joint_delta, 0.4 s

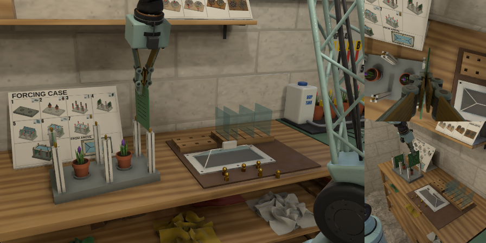R joints 12 11 107 -11 44 28, 717 -192 320, 29 -19 -94, -56 -83 0, 2. Torso joints 18. Camera 74 658 550, 47 -83 -32, -87 -49 1

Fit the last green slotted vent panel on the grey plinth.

R500503509498488503498
